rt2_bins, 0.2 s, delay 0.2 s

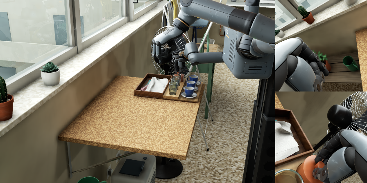R 311 -481 83, 3 -10 -99, 34 -94 10, 10, tips 17 32 123, 24 58 125, 6 59 125, -14 43 57. L 459 313 410, 1 0 -100, -96 -27 -1, 0, tips 23 -44 81, 23 -47 124, 6 -44 75, -13 -40 67. Base. Camera 519 1535 794, 2 -92 -39, -100 -3 0

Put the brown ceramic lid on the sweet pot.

0 128 128 129 128 128 128 231 127 121 129 128 132 129 128 132 130 128 128 128 128 128 128 128 128 128 255 128 128 128 128 128 128 128 128 128 128 128 128 128 128 128
